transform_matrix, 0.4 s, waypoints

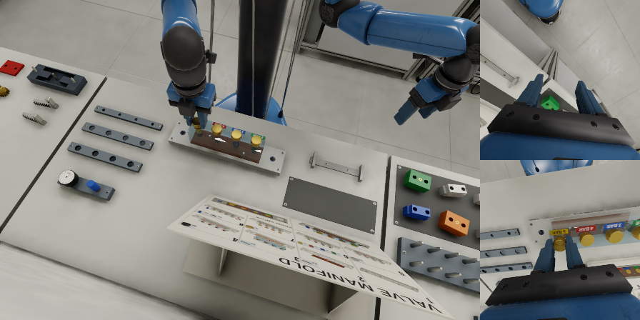R 436 -24 955, 0 0 -100, -6 100 0, 24. L 249 494 966, 0 0 -100, -57 82 0, 64. Base. Camera 783 180 1534, -43 -11 -90, -30 95 3
right matrix: -0.998 -0.065 0.004 0.436 -0.065 0.998 0.004 -0.024 -0.004 0.003 -1.000 0.955; gripper: 0.024
left matrix: -0.819 -0.574 0.000 0.249 -0.574 0.819 0.000 0.494 0.000 0.000 -1.000 0.966; gripper: 0.064
base: 0.000 0.000 0.000

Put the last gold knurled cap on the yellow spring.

right matrix: -0.998 -0.065 0.004 0.436 -0.065 0.998 0.004 -0.024 -0.004 0.004 -1.000 0.950; gripper: 0.000
left matrix: -0.819 -0.574 0.000 0.248 -0.574 0.819 0.000 0.494 0.000 0.000 -1.000 0.966
